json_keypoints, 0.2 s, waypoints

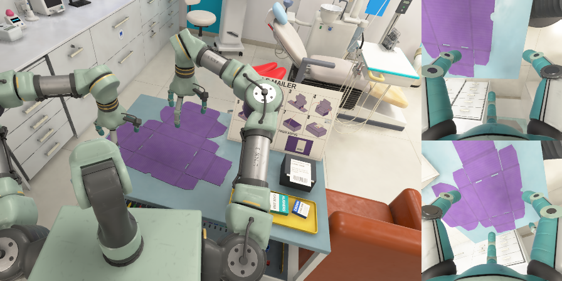R 547 -74 245, -1 0 -100, -26 97 0, 117, tips 0 -67 147, 57 33 147, -57 33 147. L 473 142 175, 12 -1 -99, -98 -19 -11, 117, tips 0 67 147, 57 -33 147, -57 -33 147. Base. Camera -175 -110 809, 72 -7 -69, -1 -100 9
{"right": {"points": [547.5, -74.1, 365.1, 564.5, -140.5, 245.1, 528.8, -8.3, 245.1], "thumb": [0.0, -67.1, 146.6], "index": [57.2, 33.2, 146.8], "middle": [-57.2, 33.2, 146.8]}, "left": {"points": [459.3, 143.5, 293.9, 406.4, 129.0, 167.0, 540.4, 155.0, 182.6], "thumb": [0.0, 67.5, 147.0], "index": [57.4, -33.2, 147.0], "middle": [-57.4, -33.2, 147.0]}, "base": [0.0, 0.0, 0.000]}

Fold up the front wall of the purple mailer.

{"right": {"points": [568.4, -68.9, 341.6, 595.3, -123.0, 221.5, 541.5, -14.5, 221.6], "thumb": [0.0, -62.3, 146.7], "index": [47.8, 27.2, 146.8], "middle": [-47.8, 27.2, 146.8]}, "left": {"points": [464.8, 116.2, 283.4, 420.1, 110.2, 156.9, 539.6, 116.5, 171.9], "thumb": [0.0, 62.0, 147.0], "index": [47.7, -27.6, 147.0], "middle": [-47.7, -27.6, 147.0]}, "base": [0.2, 0.2, 0.000]}
